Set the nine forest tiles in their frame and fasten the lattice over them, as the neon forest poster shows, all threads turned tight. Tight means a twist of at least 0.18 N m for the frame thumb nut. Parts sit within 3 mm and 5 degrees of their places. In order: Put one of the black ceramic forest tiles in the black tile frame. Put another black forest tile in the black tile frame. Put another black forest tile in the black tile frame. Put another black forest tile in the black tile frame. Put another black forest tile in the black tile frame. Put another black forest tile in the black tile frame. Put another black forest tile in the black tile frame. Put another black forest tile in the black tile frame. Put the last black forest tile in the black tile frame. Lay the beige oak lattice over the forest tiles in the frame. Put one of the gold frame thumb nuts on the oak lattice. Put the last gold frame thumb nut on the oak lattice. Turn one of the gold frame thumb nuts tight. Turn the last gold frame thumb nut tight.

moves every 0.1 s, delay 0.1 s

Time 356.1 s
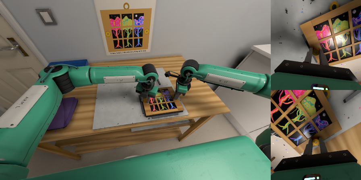C549 R562632349500600499527501596023e641569301 L512632342499600501592501461023e422570323 E490549

R499499499500531500500 L499499499500531500500
R499499499500550500500 L500499499500550500500
R500499499500557500500 L500499499499558500500
R500499499499558499500 L500499499499559500500
R499499499499558499500e499500502 L500499499499558500500
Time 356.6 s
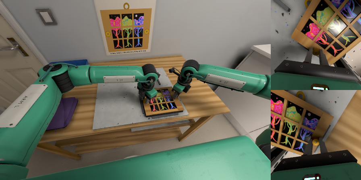C549 R563632350499600500578500562023e641570300 L512632342499600501552501414023e422569323 E490549

R499499499499553500500 L500499499499553499500
R499499499500542500500 L500499499499542499500
R499499499499530500500 L500499499499530499500
R499499499499520500500 L500499499500520500500
R499499499500513500500 L500499499500513500500
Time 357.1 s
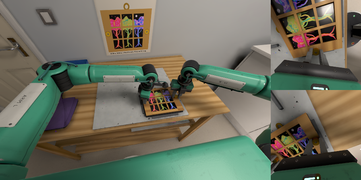C549 R563632350500600500598500482023e641571300 L512632342500600501470501405023e422567323 E490549

R499499499500507500500 L500499498500507500500
hold
hold
R499499499500513500500 L500499499500516500500
R499499499500526500500 L500499499499529499500
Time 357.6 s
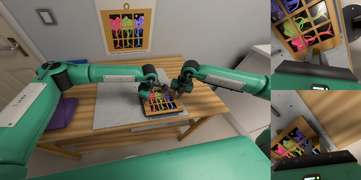C549 R563632349500600500595501470023e641571300 L512632342500600501458501409023e422567323 E490549

R500499499500531500500 L500499499499523499500
R500499499499530500500 L500499499500509500500
R500499499499519500500
R499499499500507499500
R499499499500502499500
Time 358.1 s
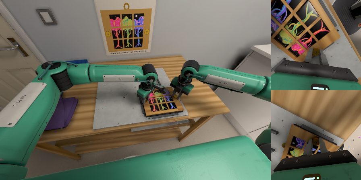C549 R563632350499600500572501431023e642572300 L512632342501600500435501424023e422566323 E490549

hold
R499499499500502500500 L499499499500502500500
R500499499500510500500 L499499499500510500500
R500499499500518500500e498499502 L499499499500517500500
R500499499500514500500 L499499498500513500500
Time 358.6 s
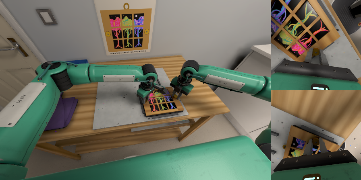C549 R563632349500600501567500426023e641572300 L512632342501600500431501428023e422566323 E490549

R499499499500506500500
hold
hold
R499499499500501500517 L499499498500501500516
hold
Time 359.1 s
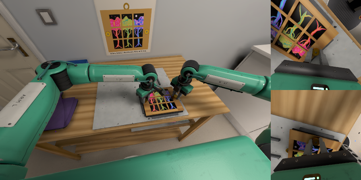C549 R562632349500600500558500418023e641572300 L512632342501600501424501435024e421566323 E490549

hold
hold
R500497499 L500497499
R500488499 L500488499
R500477499 L498477499
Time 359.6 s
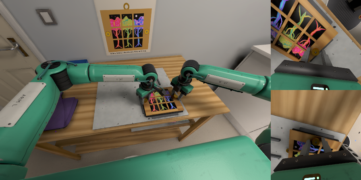C549 R563631349500600500557500418040e641572300 L512631342500600500423501436040e422566323 E490549

R504466499 L493466498
R510459500 L488459496
R520455500 L479456493
R528456500 L472457490
R530463500 L470463490
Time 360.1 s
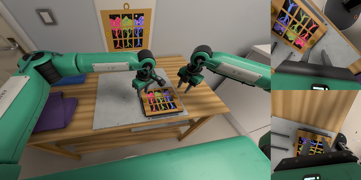C549 R569612350500600501557501418040e644566297 L505612340501600501423501436040e416556322 E490549

R526471499 L473471491
R519481499 L480481493
R512489500 L487490496
R506495500 L493496497
hold
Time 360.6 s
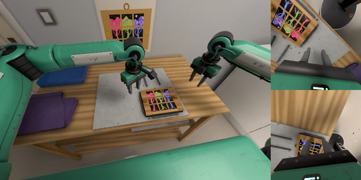C549 R580601350499600500557501418040e648562289 L495601337501600500423501436040e404550319 E490549

hold
L500499499
hold
hold
L499499499
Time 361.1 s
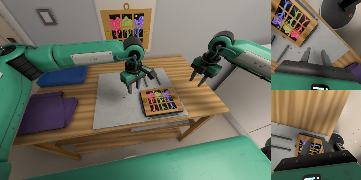C549 R580601350500600500557500418040e648562289 L495600337501600500423501436040e404549319 E490549

hold
hold
hold
hold
hold
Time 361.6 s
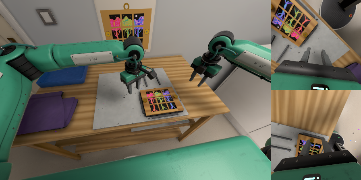C549 R580601350500600500557500418040e648562289 L495600337501600500423501436040e404549319 E490549

done
